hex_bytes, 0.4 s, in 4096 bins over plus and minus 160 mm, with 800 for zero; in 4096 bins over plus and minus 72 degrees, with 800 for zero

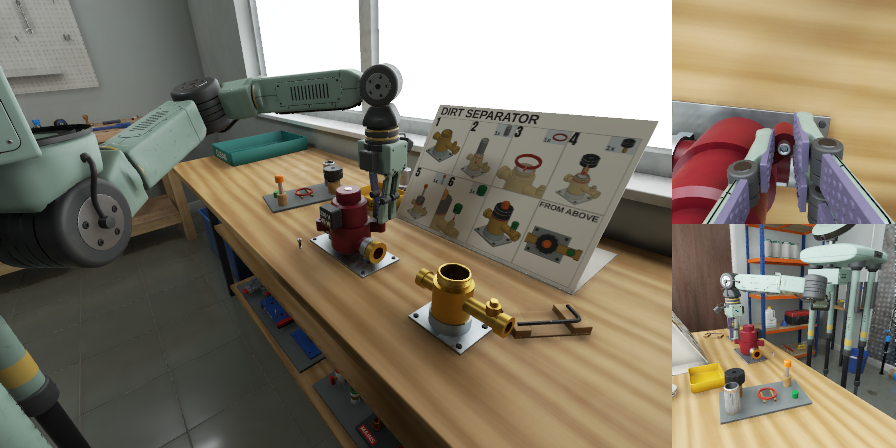R 76 295 632, 0 100 -1, 66 0 -75, 14. Base. Camera 390, -3 45 89, 100 7 0

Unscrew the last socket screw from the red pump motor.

7EA8407F5805803DB0E1E800800800
